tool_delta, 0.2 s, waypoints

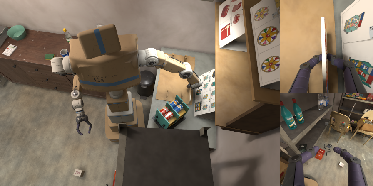R -443 1312 293, 20 52 -83, -96 -6 -26, 40, tips 0 -29 146, 0 28 147. L 472 1441 756, 7 94 33, 98 -1 -20, 0, tips 0 7 145, 0 -8 146. Base. Camera 2306, -1 90 44, 100 1 0

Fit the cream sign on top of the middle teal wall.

R500500500500500500501t500501500i500501499 L506500484t500474484i500540471
